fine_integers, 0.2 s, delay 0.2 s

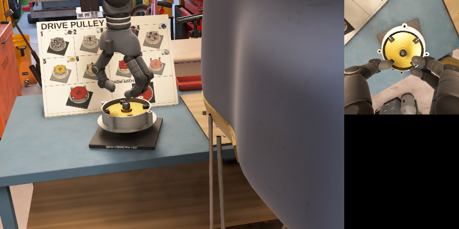R 587 240 132, 4 2 -100, -72 -69 -5, 42, tips 0 -33 159, 15 31 160, -15 31 160. Camera -428 410 534, 87 -26 -42, -30 -95 -2
58675,24000,13189,-28567,12152,-445,4218,0,-3334,15855,1517,3142,16023,-1517,3125,16024

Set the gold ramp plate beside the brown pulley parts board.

58704,24200,12788,-28456,12095,-387,4220,0,-3300,15865,1517,3169,16011,-1517,3135,16015
